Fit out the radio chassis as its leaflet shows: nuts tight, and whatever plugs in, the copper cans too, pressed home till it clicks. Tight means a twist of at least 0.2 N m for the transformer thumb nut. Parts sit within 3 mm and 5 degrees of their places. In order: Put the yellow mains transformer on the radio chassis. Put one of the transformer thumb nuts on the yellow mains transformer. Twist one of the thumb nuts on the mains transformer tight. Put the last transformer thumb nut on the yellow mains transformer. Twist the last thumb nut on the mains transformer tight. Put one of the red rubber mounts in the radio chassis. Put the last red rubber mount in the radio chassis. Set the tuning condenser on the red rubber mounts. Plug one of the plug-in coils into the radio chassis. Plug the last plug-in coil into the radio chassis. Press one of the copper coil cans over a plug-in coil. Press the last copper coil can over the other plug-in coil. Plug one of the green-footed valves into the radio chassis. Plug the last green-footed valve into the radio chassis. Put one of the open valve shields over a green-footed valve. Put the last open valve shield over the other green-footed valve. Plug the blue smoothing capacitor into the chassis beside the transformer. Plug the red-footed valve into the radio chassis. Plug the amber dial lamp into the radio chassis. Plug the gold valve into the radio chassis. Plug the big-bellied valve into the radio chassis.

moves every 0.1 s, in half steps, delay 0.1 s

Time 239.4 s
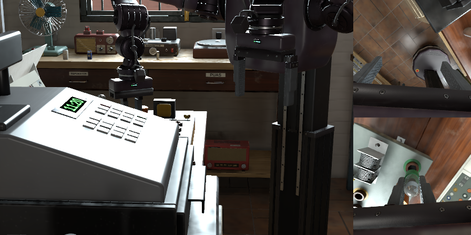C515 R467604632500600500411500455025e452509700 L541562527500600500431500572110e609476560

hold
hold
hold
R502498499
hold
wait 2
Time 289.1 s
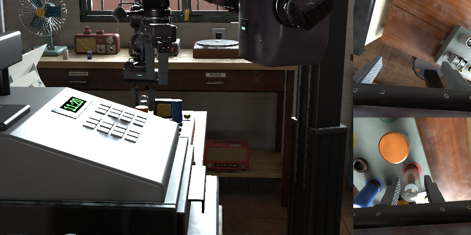C515 R471609697500600500405500531044e482509763 L486562581500600500472500596110e561476578

R501442502
R500424504
R491426525500500500488
R477446558
R465474583e532492555
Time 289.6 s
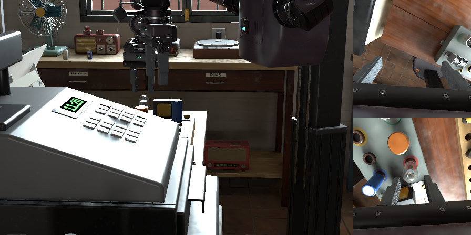C515 R470594699500600500405500531044e486501768 L486562580500600500472500596110e561476578

R460500593
R458518594
R458528594
R461530592
R463532591
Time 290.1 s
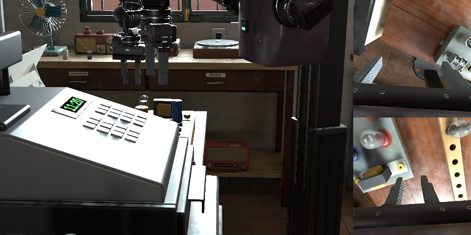C515 R458594724500600500405501531032e496505784 L486562581500600500472500596110e561476578

R462534589e519516526
R460534590e515512519
R460532590e509516513
R462532589e506524511
R460532590e506524511
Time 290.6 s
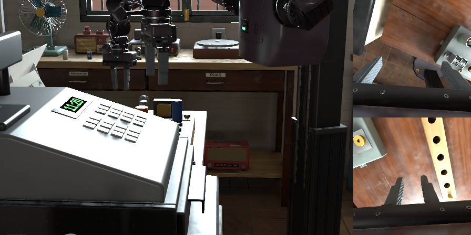C515 R447604749501600500405501531032e502510793 L486562581500600500472500596110e561476578

R462532589
R462532589
R462532589e486524492
R464532584e482530487
R467532577e478526485
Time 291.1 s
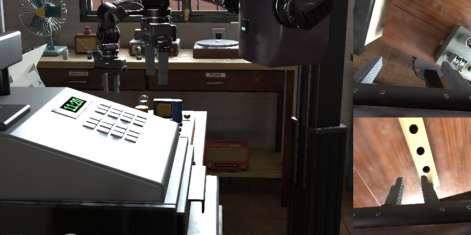C515 R435613774501600500405501531032e501517794 L486562581500600500472500596110e561476578

R474530560e475526479
R484530538501500502500e479524482
R493522520
R498508505
hold
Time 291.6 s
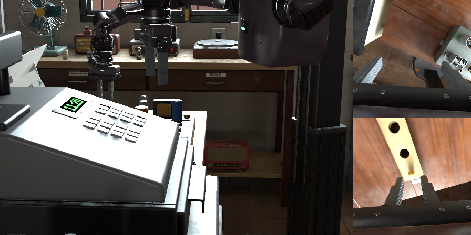C515 R428622789501600500405501531032e497523790 L486562581500600500472500596110e561476578

hold
hold
hold
hold
R505496497
hold
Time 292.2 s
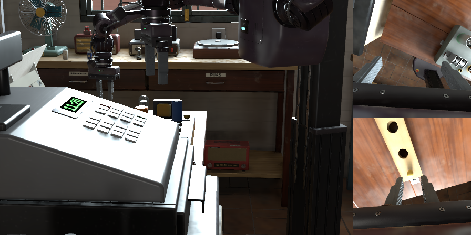C515 R428622789500600500405500531032e497523790 L486562581500600500472500596110e561476578

hold
hold
R505514497
R507530496
R505534497
R504532498
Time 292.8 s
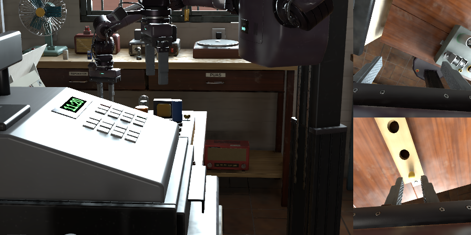C515 R429626788500600500405500531032e497524790 L486562581500600500472500596110e561476578

R504524498
R504516498
hold
hold
R504496498501500502468
